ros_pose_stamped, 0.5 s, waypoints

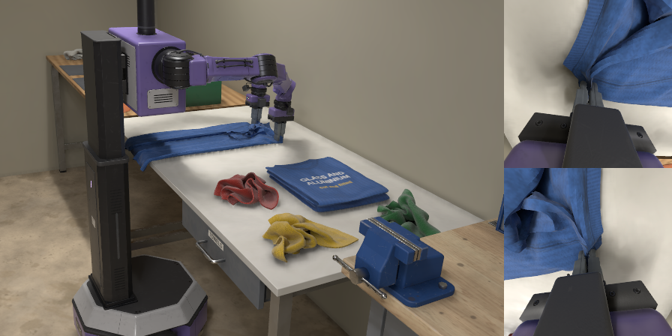R 575 -60 816, -5 0 -100, 100 -1 -5, 7. L 589 159 816, -5 -1 -100, -100 0 5, 7. Base. Camera -596 -1902 1546, 46 81 -37, 88 -48 5
right_pose: {position: {x: 0.5747, y: -0.0599, z: 0.8164}, orientation: {x: -0.711, y: -0.703, z: 0.017, w: 0.017}}
right_gripper: {position: 0.0071}
left_pose: {position: {x: 0.5894, y: 0.1586, z: 0.8159}, orientation: {x: 0.707, y: -0.707, z: -0.017, w: 0.021}}
left_gripper: {position: 0.0073}
base: {forward: 0.0000, left: 0.0000, turn_left: 0.000}

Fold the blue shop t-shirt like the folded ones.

right_pose: {position: {x: 0.5523, y: -0.0591, z: 0.8564}, orientation: {x: -0.711, y: -0.703, z: 0.017, w: 0.015}}
right_gripper: {position: 0.0066}
left_pose: {position: {x: 0.5535, y: 0.1554, z: 0.8559}, orientation: {x: 0.706, y: -0.708, z: -0.020, w: 0.021}}
left_gripper: {position: 0.0072}
base: {forward: 0.0002, left: 0.0000, turn_left: 0.000}
